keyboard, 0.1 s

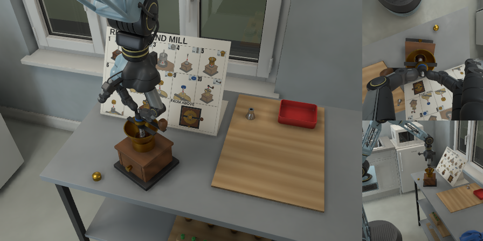R -125 559 675, -7 100 7, -77 -10 63, 16, tips 0 -21 158, 30 108 170, 0 18 160, -30 102 173. Base. Camera 769, -2 66 75, 100 3 0

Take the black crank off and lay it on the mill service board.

> r1 x15 index 0 -1 1
